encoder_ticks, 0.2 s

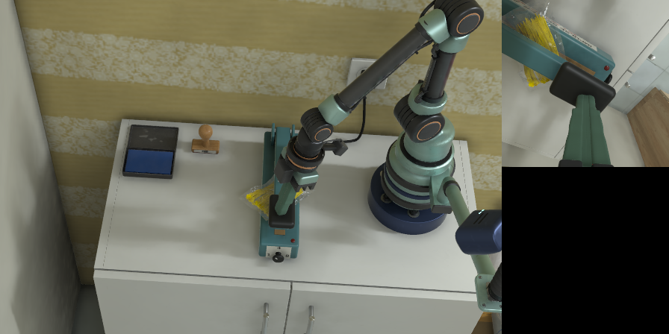R joints -25 -9 142 34 0, 282 134 937, 19 9 -98, -43 90 0, 0. Camera 355 1070 2274, 0 -61 -79, -100 -5 4
1760,1950,3661,2440,2048,0

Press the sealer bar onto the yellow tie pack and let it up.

1753,1994,3672,2385,2048,0
